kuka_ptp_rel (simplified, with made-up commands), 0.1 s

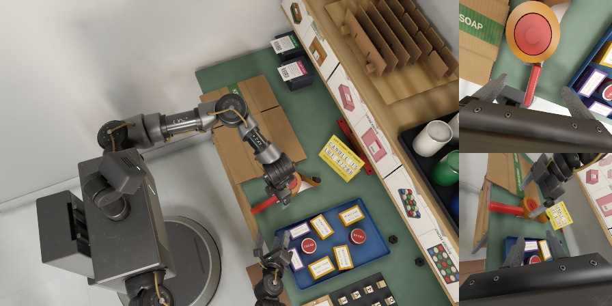R joints 54 59 -70 127 -24 -19 13, 507 -149 166, 52 73 -44, 61 5 79, 44. L joints 97 0 -109 78 -73 11 4, 550 27 104, 0 0 -100, 28 -96 0, 110. Torso joints 686. Base. Camera 285 -373 1535, 9 39 -91, 96 -29 -3

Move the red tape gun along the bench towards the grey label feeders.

R: PTP_REL {A1 -0.15, A2 -0.06, A3 -0.04, A4 -0.15, A5 0.13, A6 0.04, A7 -0.21}
L: PTP_REL {A1 -1.01, A2 -0.23, A3 -1.98, A4 -0.87, A5 2.33, A6 -0.21, A7 -0.61}
L: GRIP(70.0)
SET_torso({t1 1.1})
